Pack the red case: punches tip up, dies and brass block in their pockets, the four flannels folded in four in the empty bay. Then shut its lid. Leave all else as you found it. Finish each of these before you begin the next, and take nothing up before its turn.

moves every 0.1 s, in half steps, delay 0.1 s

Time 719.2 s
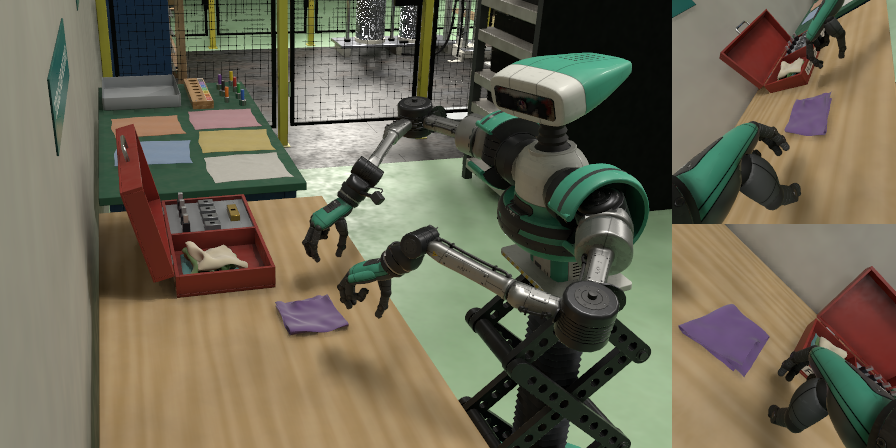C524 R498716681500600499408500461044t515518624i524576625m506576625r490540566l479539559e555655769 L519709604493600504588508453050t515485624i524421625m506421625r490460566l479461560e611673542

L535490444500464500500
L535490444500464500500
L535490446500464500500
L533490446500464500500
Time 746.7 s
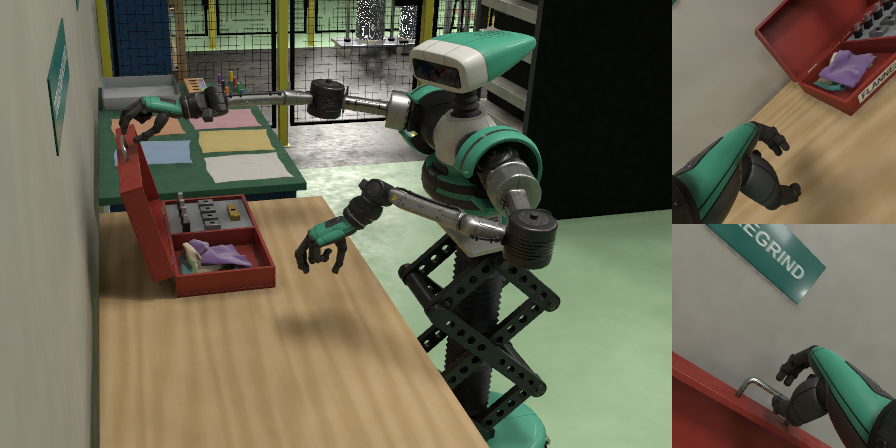C524 R377653713433572482430431481020t515531623i524566625m506566624r490540565l479539559e494646777 L494703639490600500599510508050t515485624i524421625m506421625r490460566l479461560e596663595

hold
hold
R498504500
R492508498
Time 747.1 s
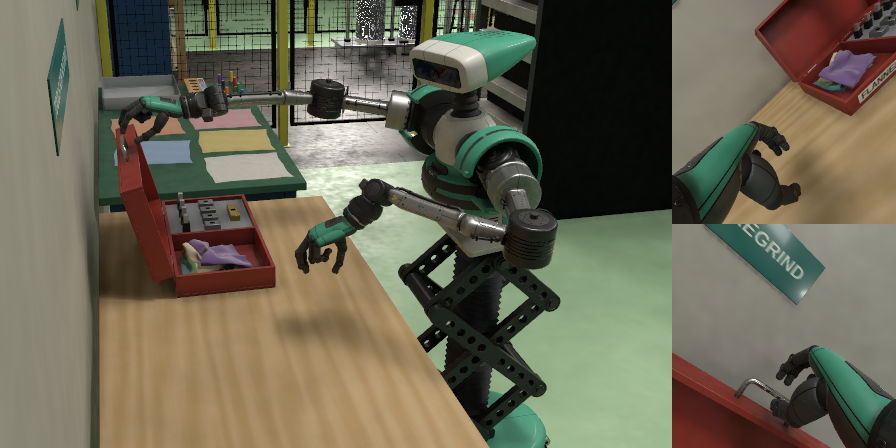C524 R377653713433572482430431481027t515526624i524568626m506568625r490540566l479539559e494646777 L494703639490600500599510508050t515485624i524421625m506421625r490460566l479461560e596663595

R486514497500498500500
R485516494
R487514495
R489510495
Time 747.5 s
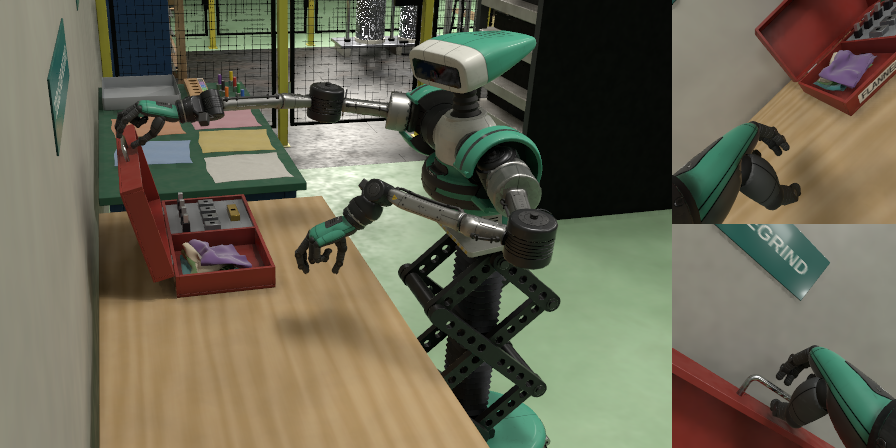C524 R374656713433572481430431481028t515526624i524568626m506568625r490540566l479539559e494647774 L494703639490600500599510508050t515485624i524421625m506421625r490460566l479461560e596663595

R490508498
R494506499
R496502499
hold
